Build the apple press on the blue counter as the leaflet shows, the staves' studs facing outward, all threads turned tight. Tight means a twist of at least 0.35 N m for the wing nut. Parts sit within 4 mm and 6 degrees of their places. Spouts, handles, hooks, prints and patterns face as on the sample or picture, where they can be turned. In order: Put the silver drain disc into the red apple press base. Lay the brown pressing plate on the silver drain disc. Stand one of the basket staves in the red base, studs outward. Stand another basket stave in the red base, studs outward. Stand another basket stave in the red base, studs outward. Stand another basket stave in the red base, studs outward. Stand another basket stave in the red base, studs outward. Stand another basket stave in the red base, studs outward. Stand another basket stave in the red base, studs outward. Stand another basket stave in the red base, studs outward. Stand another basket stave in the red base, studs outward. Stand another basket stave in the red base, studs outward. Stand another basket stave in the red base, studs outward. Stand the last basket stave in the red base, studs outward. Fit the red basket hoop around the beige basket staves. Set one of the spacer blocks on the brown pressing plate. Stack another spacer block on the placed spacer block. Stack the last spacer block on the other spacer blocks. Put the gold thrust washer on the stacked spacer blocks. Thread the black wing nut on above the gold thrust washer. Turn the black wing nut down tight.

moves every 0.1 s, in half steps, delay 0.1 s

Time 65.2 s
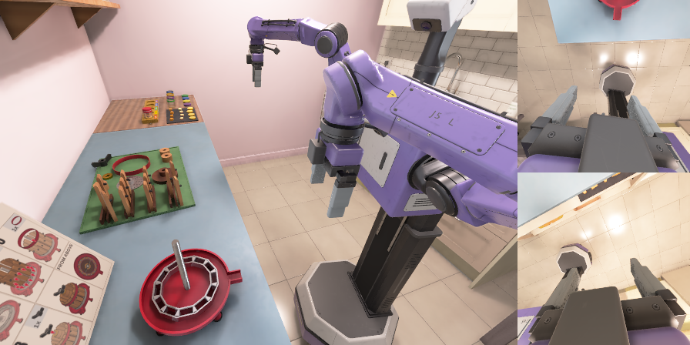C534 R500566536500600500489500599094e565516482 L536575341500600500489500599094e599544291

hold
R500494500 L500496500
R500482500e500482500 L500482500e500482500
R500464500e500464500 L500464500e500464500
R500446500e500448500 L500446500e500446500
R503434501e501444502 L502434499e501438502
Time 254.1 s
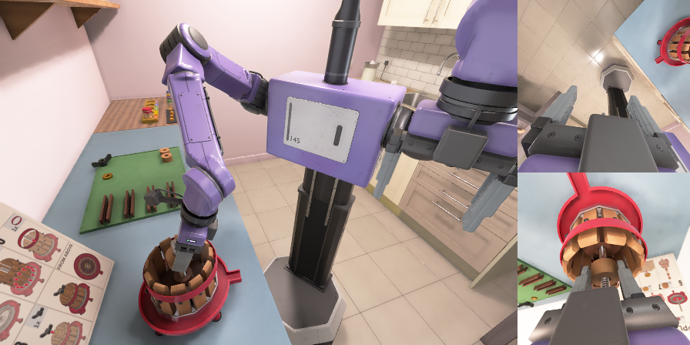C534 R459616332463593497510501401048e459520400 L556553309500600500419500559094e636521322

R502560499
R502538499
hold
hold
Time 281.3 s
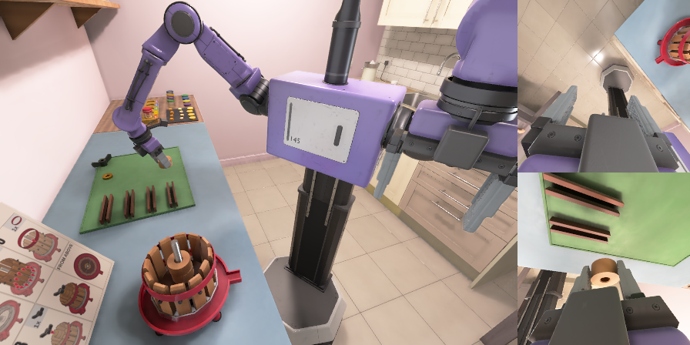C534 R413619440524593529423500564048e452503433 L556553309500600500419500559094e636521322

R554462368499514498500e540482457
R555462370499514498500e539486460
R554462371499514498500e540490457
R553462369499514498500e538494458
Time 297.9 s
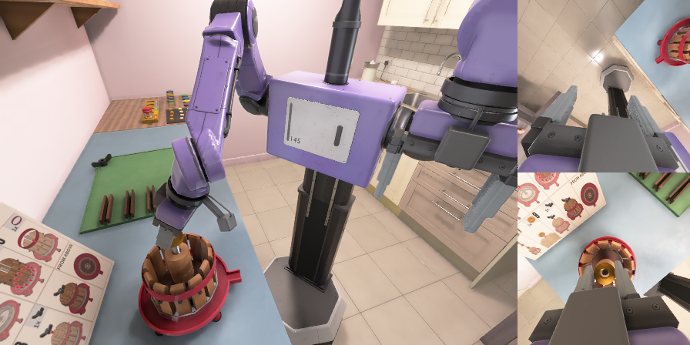C534 R456596332459590510524500597039e488504398 L557553309500600500419500559094e636521322

R500550500e490520483
R500546500
R500532500
R500514500
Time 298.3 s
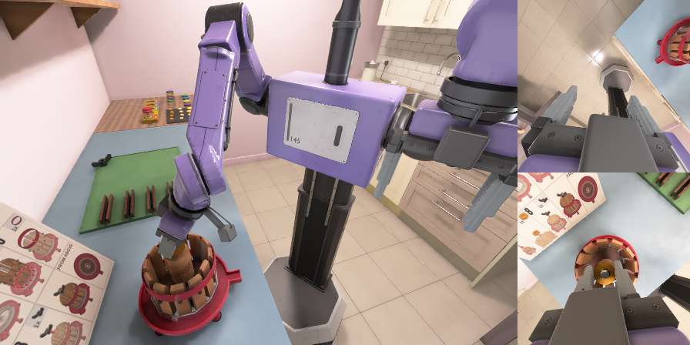C534 R456604332459590510524500597039e486507395 L556553309500600500419500559094e636521322

hold
hold
hold
hold
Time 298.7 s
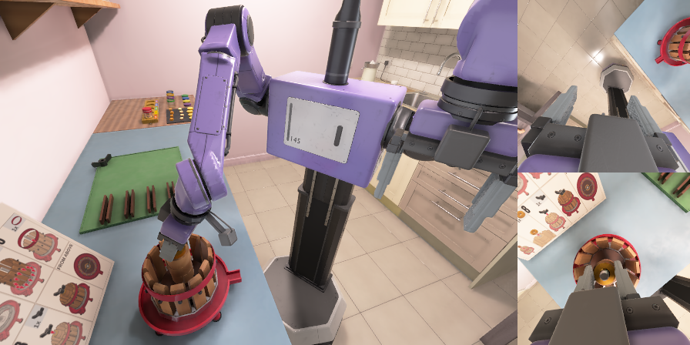C534 R456605332459590510524500597039e486507395 L557553309500600500419500559094e636521322

R500502500500500500515
hold
hold
hold
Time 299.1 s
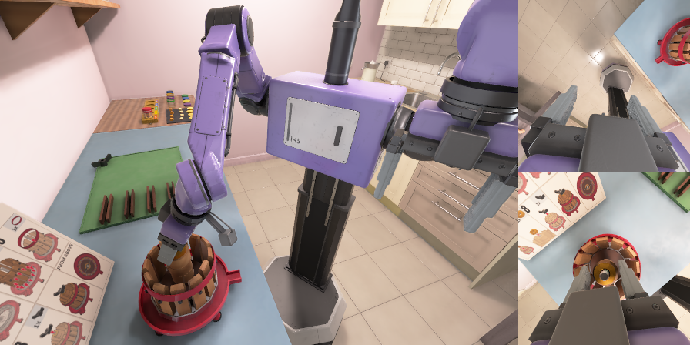C534 R456605332459590510524500597054e486507395 L557553309500600500419500559094e636521322

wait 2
R499472503
R497444511499498498500
R481426540500496496500
R465428572498494492490e466438586
R446454604500492491500e451438601
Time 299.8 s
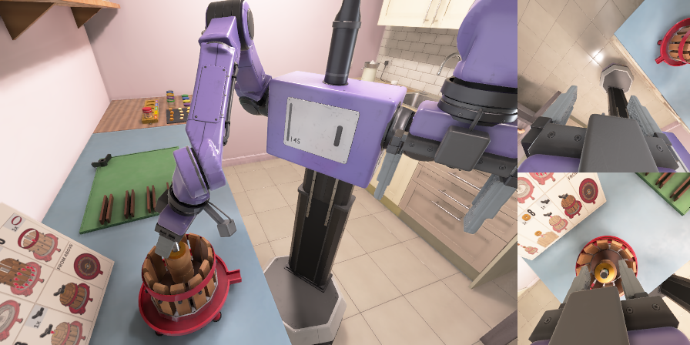C534 R455597335459591509522500597054e484501403 L557553308500600500419500559094e636521322

R437480620498492492500e445448607
R434506627500492491500
R435518629500492491500
R437522628500492491500
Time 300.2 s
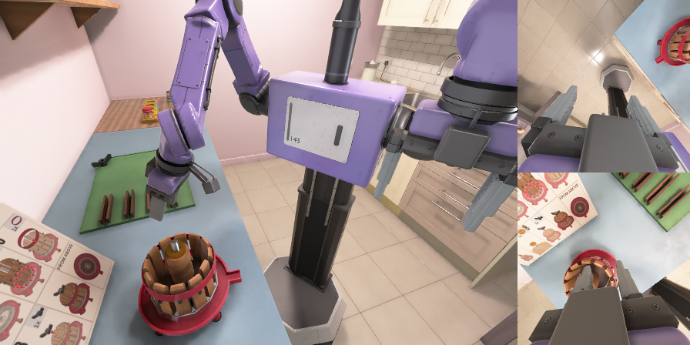C534 R446593352463593506518501598044e478494416 L556553309500600500419500559094e636521322

R437522628500492491500e452488605
R437522628500492491500e451496608
R437522625501492493500e454504609
R444522612501492493500
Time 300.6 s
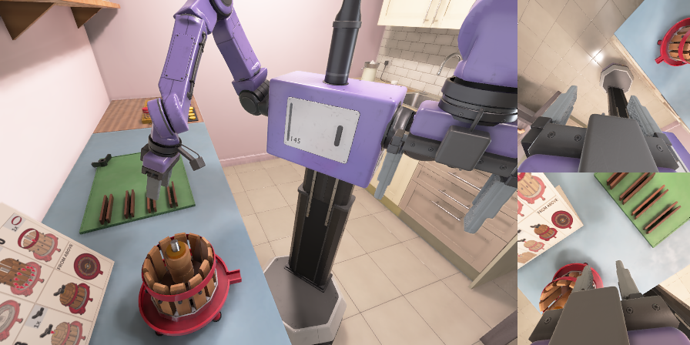C534 R434597375468595503513501599044e468492438 L557553309500600500419500559094e636521322

R454518593502494495500
R465516580502494495500e512492537
R461516582502496495500e565468477
R449516597502494495500e586462449
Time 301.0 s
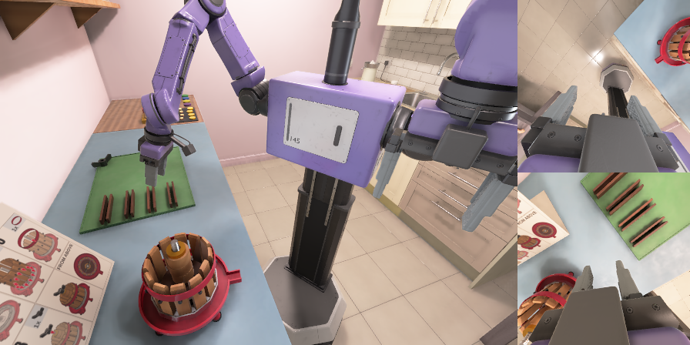C534 R426600391472596502508500600044e468491447 L556553309500600500419500559094e636521322

R438514613500494496500e567472455
R434516622499492494500e525490488
R432520628499492494500e492502511
R431522631501490493500e474510526
